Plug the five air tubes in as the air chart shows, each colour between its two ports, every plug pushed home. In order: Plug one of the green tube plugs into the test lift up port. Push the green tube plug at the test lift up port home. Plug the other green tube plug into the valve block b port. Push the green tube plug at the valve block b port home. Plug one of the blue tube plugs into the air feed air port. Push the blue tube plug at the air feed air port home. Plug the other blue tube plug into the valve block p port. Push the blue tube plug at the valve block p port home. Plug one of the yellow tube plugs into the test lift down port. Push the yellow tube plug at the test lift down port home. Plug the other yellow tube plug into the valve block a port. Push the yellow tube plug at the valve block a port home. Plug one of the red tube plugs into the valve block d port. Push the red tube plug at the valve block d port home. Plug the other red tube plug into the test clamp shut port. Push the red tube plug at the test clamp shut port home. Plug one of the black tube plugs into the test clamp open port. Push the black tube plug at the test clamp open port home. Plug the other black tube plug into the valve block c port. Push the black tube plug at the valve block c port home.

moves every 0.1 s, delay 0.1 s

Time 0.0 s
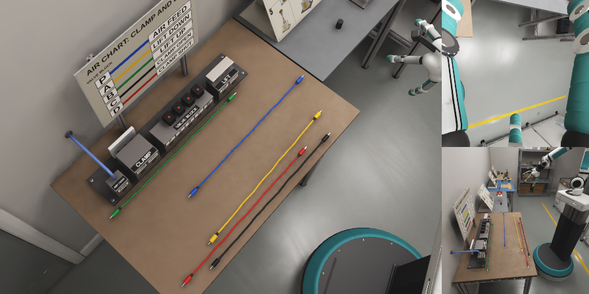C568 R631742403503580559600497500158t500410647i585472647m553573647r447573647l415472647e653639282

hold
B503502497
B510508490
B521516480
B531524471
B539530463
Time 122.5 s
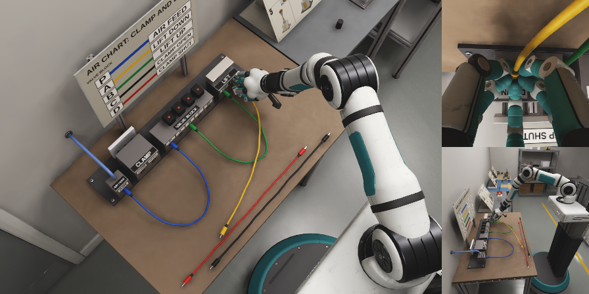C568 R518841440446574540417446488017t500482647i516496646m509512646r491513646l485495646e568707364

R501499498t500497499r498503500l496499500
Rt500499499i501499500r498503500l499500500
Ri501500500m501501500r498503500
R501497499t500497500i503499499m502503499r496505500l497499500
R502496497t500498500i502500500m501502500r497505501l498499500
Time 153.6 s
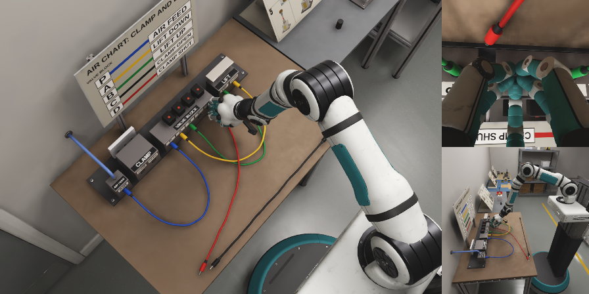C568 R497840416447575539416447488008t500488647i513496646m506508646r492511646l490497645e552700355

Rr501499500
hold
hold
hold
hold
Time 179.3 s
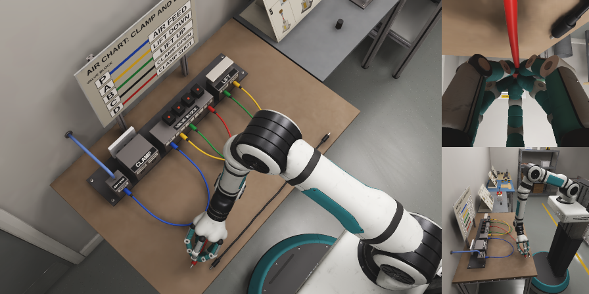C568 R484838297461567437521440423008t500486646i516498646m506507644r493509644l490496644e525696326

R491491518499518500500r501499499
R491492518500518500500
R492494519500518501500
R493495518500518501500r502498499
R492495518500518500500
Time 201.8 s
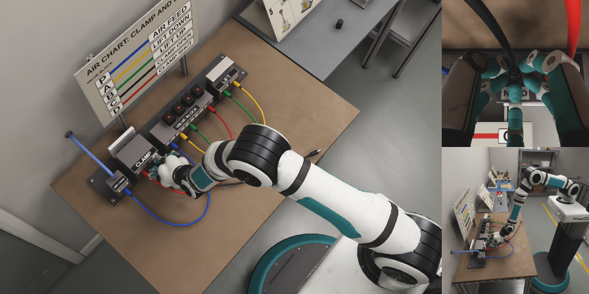C568 R454841367450574545416445496023t500480646i519494646m511515645r489515646l482494646e520700321

Rt500501500i500500501r500500501l500500501
Rt500504500i497501501m499498501r502498501l503501501
Rt500505500i496501500m498497500r503496500l504502500
Rt500505500i495502500m497496500r503496500l505502500
Rt500499500i495502500m497496500r503496500l504502500
Rt500502499i497501499m499498499r502498499l503501499
Rt500507497i492502496m496495497r505494496l507502496
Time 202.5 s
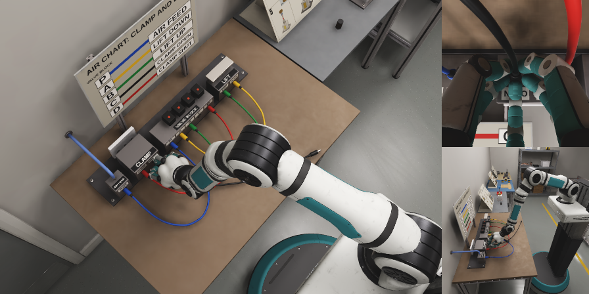C568 R454841367450574545416445496016t500484647i516495647m509513647r491512647l486496647e520700321

Rt500511495i488504493m494492494r507490493l511503493
Rt500511495i487504492m494491494r508489492l511503493
R500499501t500510495i487503492m494492494r508488492l511503494
R499499502t500511494i485503491m494491493r509487491l512504493
R498498504t500512493i484504490m493490492r510486490l513504492
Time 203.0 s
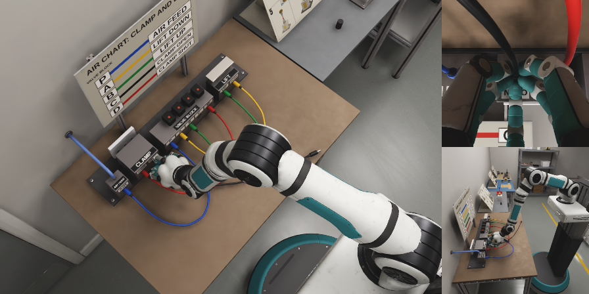C568 R454841367450573545417445496010t500486646i514497646m506509644r492511646l490497644e520700321

R496498505i483504489m492490492r510486489l513504491
R494498506
R493498507
R492498508
hold
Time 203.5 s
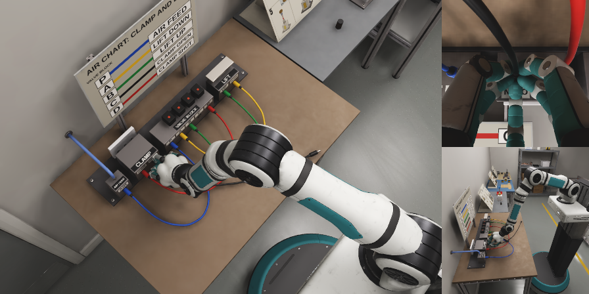C568 R453841367450574545416446497008t500486646i515496646m507507643r493510645l492496644e520701321

R493499507
hold
hold
R495499505
hold
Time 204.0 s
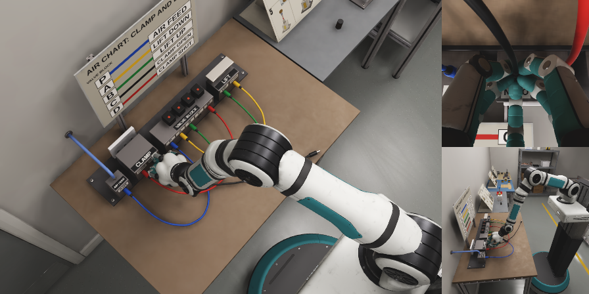C568 R453841368450574545416446497008t500485646i515496646m507507643r494509644l492496644e520701321

hold
R497499503
R499499501
R501499499
R502499498t500513493i483505490r508488492
Rt500510495i486503493m494494496r506491495l508504495
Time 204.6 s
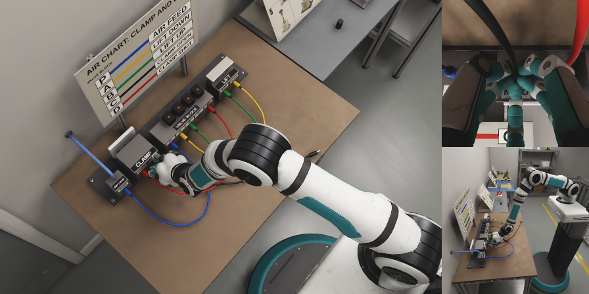C568 R453841368450574545416445496008t500486646i515496646m507507643r494509644l492496644e520701321

R502499499t500502498i495500497m500501500r500499499l499501500
Rt500496500i502498500m504507503r496505502l491498503
R502499499t500495500i503497500m505508503r495506502l490498503
Rt500495501i503497501m505508504l490498503
R502497500t500498500i502498501m502504502r498503501l495499501
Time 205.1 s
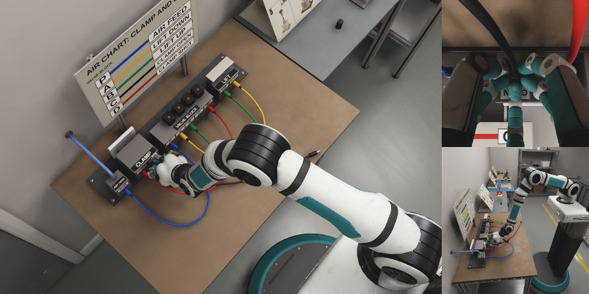C568 R453841367450574545416445496021t500481647i517494646m511515646r489514646l483495647e520701321

R503497500t500496500i504499500m502504500r497504500l496498500
R504497499t500499500i502500500m500501500r499502500l499499500
R505494497t500496500i504499500m503503500r497504500l497499500
R506490495t500494500i506498500m504505500r496505500l494498500
R508483494
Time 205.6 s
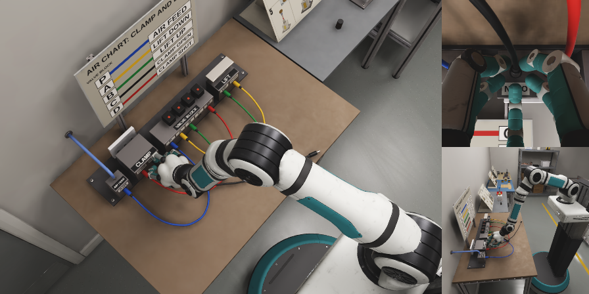C568 R454839367450574545416445496029t500478647i521493647m513518647r487518646l479493647e520699321

R510475492r498503500
R512464490t500499500
R513459490
R509472494
R504490498
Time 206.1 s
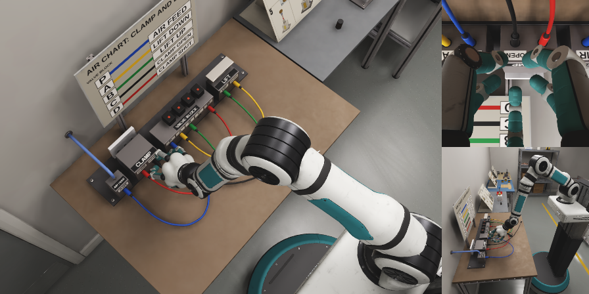C568 R459823362449573545417445496038t500473647i525492646m516522647r484521646l474491647e526684317

hold
hold
R507499501500503500500
R514499501500507500500
R520499502500511500500
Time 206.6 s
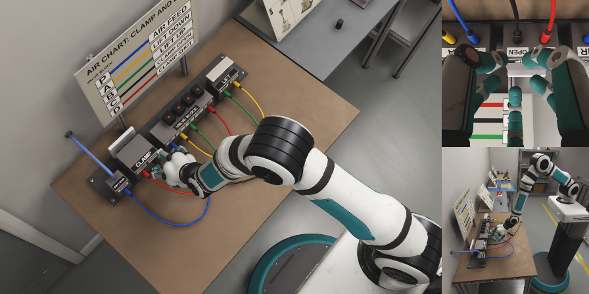C568 R462822362452574548416445501038t500473647i525492646m516522647r484521646l474491647e527681315

R524499503500514499500
R529499504499516499500
R532499505499517500500
R534500505500518500500
R534500505501519500500
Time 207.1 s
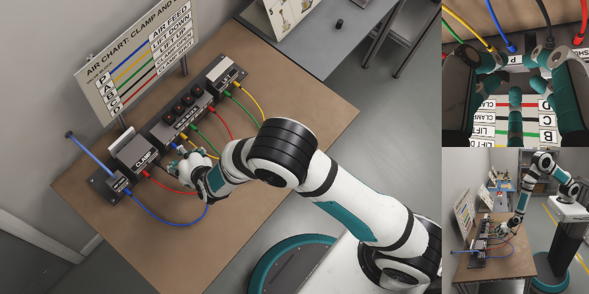C568 R476822364466575558419446523038t500473647i525492646m516522647r484522646l474491647e528679314

R535500505501519500500
R535500505500518500500
R535501505500518500500
R536501505501518500500
R536501504501518499500
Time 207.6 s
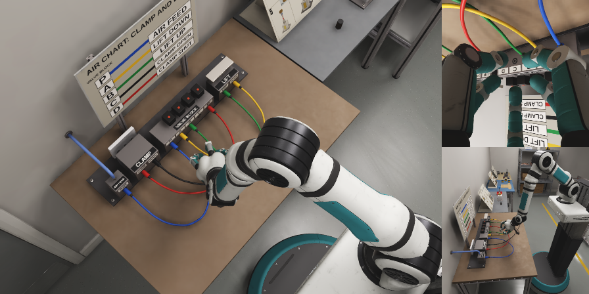C568 R495823367488574566432445549038t500473647i525492646m516522647r484522646l474491647e528678314

R535501505501519499500
R536502505501519500500
R537502505501518500500
R537502505501518500500
R536502505501518500500
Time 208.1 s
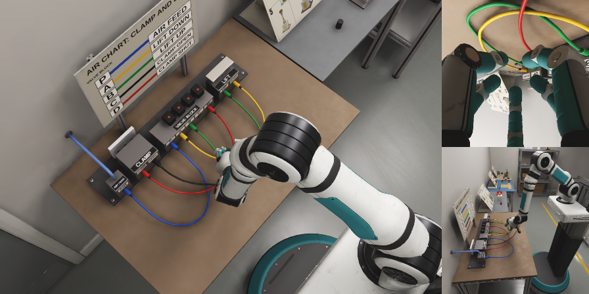C568 R517824370514573567455444570038t500473647i525492646m516522647r484522646l474491647e529679317

R536503505501518499500
R537504505501518499500
R537504505501518499500
R538504505501518499500
R537505505501518499500
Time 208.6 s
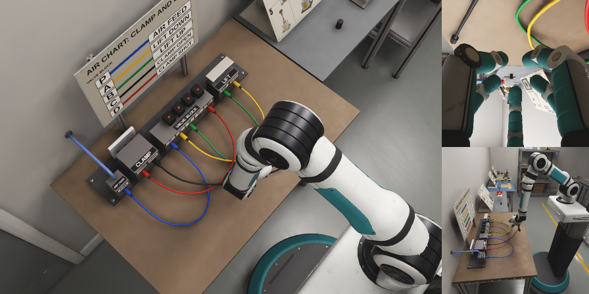C568 R536826372534572561477444579038t500473647i525492646m516522647r484522646l474491647e531681322

R538506505501519499500
R538507505501519499500
R538507505501518499500
R539509505501518499500
R539511505501517499500
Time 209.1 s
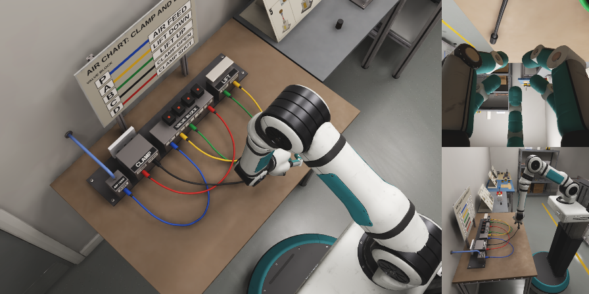C568 R556830374554570546505442582038t500473647i525492646m516522647r484522646l474491647e535685333

R534512505501515499500
R528512504501512499500
R521510503500509500500
R515508501500506500500
R508504500500503500500
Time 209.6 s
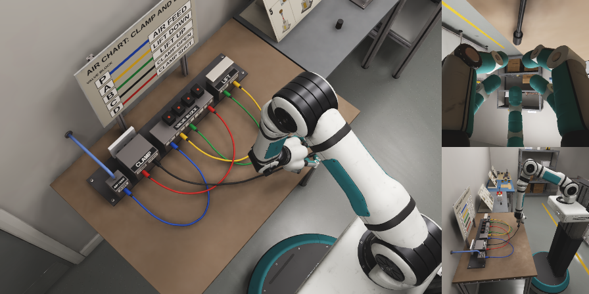C568 R572836376565569533523442578038t500473647i525492646m516522647r484522646l474491647e541692344

hold
hold
hold
R502505503
R504512506500501500500
R505517507
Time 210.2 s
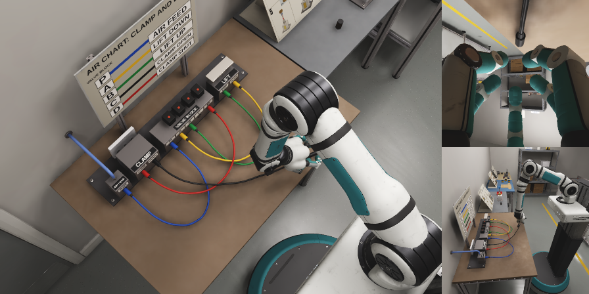C568 R573838377565569532524441577038t500473647i525492646m516522647r484522646l474491647e542694345

R505518506
R504514503
R502509502t500502500i499500500m499498500r501499500l502501500
R501505501t500502499i498501499m498498499r501498499l503501499
R502504500t500506498i492503497m495493497r505493497l508503497
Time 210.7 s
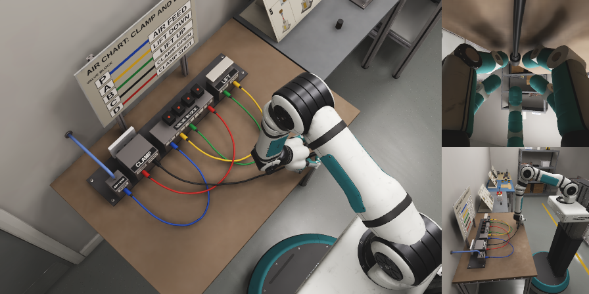C568 R575847380566569531525441577037t500474647i525492646m516521647r485521646l475492647e542703349

R504503500t500503500i498501500m499498500r501498500l502501500
R505502501t500503501i497501501m498497501r502498501l503501501
R503502501t500502501i499500502r501499502l502500502
R501503500t500504501i497501501m498497501r502497501l504501501
R501502500t500505500i496501500m497496500r503496500l505502500
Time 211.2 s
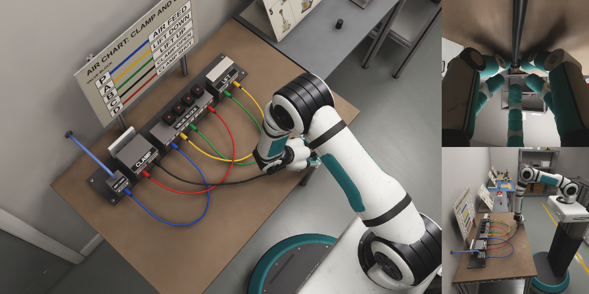C568 R576848380566569531525441577028t500478646i521493646m513518647r487518647l479493647e543704350

R501502500t500504500i496501500m497495499r503496499l505502499
Rt500501500i498500500m498498499r501498499
R501500500t500504498i493501497m495494496r504494496l508502496
R501496500t500504497i492500495m495494495r505494495l508502495
R501492500t500507497i490501495m495492495r506492496l509503495
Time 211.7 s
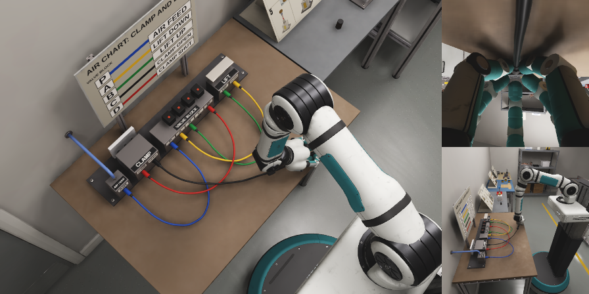C568 R576849380566569531525442577014t500484646i516497646m508511645r491512645l487496645e543704350

R501486500t500504498i494500497m498497498r503496498l504502498
R501482499t500503499i496502499m498497499l503502499
R501487499t500503498i496502498m497496498r503496498l504502498
Rt500498502i503499503m502503503r498503503l495499503
Rt500501500i499501500m499500500r501499500l501501500
